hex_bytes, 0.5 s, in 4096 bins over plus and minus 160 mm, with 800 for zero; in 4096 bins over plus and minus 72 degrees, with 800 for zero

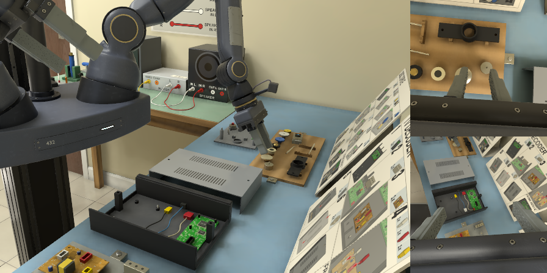R -180 91 490, 66 67 35, 67 -30 -68, 110. L 182 391 887, 46 86 -22, -44 0 -90, 35. Base. Camera 454, 2 38 92, 100 -4 0

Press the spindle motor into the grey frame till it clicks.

8027FC7FE8008008000008418998967DC80383DAF6800800800
